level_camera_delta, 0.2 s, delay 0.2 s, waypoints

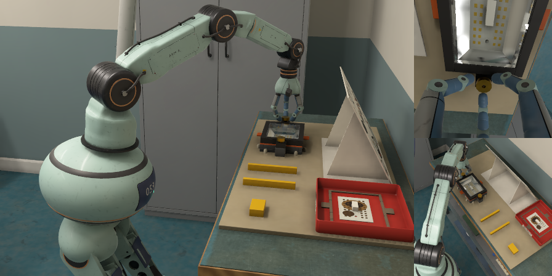R 293 539 1756, 0 100 1, -80 0 60, 36, tips 0 -26 146, 23 13 146, -23 13 146. Base. Camera 617, 0 33 94, 100 -1 0

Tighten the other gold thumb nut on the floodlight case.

R500500500499380499487t500507500i493497500m506497500 B499500500
